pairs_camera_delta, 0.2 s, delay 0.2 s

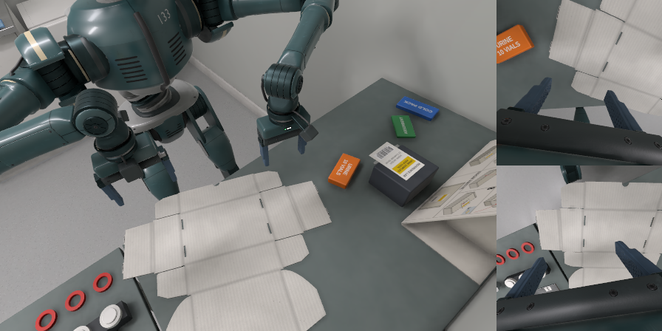R -221 47 623, 11 63 77, 88 -42 22, 110. L 88 -28 715, 10 65 76, -94 32 -15, 85. Base. Camera 701, -11 -63 -77

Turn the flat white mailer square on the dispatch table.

R: position x=+0 y=+39 z=+7 rotation rx=+4.5 ry=+23.4 rz=+30.1 | L: position x=-14 y=+36 z=+73 rotation rx=-0.4 ry=+1.5 rz=+6.7 grip=-25 | base forward=+0 left=+0 turn_left=+0.0
